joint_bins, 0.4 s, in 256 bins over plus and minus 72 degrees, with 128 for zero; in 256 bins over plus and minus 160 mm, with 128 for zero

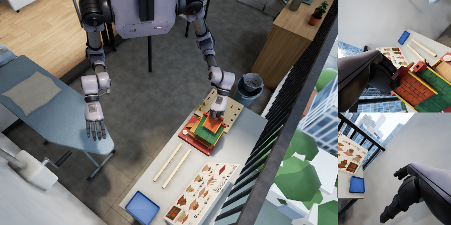R joints -20 8 135 0 -55 1, 418 -301 420, 39 -10 -91, 92 9 39, 96, tips 15 -12 123, 26 105 124, 5 106 125, -16 106 122, -40 102 103. L joints -15 27 119 38 -59 -48, 417 329 307, 28 20 -94, -62 78 -2, 9, tips 14 -35 124, 21 -59 125, 5 -59 125, -12 -43 55, -28 -40 51. Torso joints 779. Base. Camera 952 -164 1381, -49 18 -85, 26 96 6

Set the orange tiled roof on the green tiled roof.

128 128 128 128 128 128 255 128 128 128 128 128 128 128 128 128 128 128 128 128 128 128 128 126 126 126 129 128 0 129 128 128 128 128 128 128 129 127 128 128 128 128 128 128 128 128 128 128
